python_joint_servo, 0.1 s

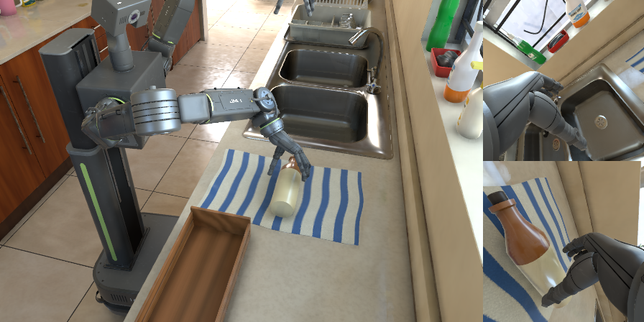R joints 130 34 -129 103 73 -76 61, 573 -233 74, -3 -47 -88, 100 -7 0, 78, tips 12 -6 105, 18 84 105, 3 85 105, -11 85 102, -23 84 88. L joints 157 17 -136 62 133 -77 27, 547 157 373, 0 0 -100, -100 0 0, 81, tips 13 10 103, 18 -89 104, 3 -90 105, -11 -90 102, -24 -88 86. Torso joints 601. Base. Camera 568 -995 723, -12 77 -63, 99 15 0
right.servo_j([2.260, 0.588, -2.252, 1.791, 1.268, -1.325, 1.069])
right.gripper.move(0.078)
right.move_thumb(0.012, -0.006, 0.105)
right.move_index(0.018, 0.084, 0.105)
right.move_middle(0.003, 0.085, 0.105)
right.move_ring(-0.011, 0.085, 0.102)
right.move_little(-0.023, 0.084, 0.088)
left.servo_j([2.743, 0.302, -2.373, 1.077, 2.325, -1.341, 0.474])
left.gripper.move(0.081)
left.move_thumb(0.013, 0.010, 0.103)
left.move_index(0.018, -0.089, 0.104)
left.move_middle(0.003, -0.090, 0.105)
left.move_ring(-0.011, -0.090, 0.102)
left.move_little(-0.024, -0.088, 0.086)
torso.move(0.601)
base.move(0.000, 0.000, 0.000)

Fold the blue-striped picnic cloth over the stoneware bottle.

right.servo_j([2.287, 0.579, -2.267, 1.783, 1.294, -1.316, 1.055])
right.gripper.move(0.079)
right.move_thumb(0.012, -0.006, 0.104)
right.move_middle(0.003, 0.085, 0.106)
right.move_little(-0.023, 0.085, 0.088)
left.servo_j([2.743, 0.303, -2.373, 1.079, 2.325, -1.338, 0.475])
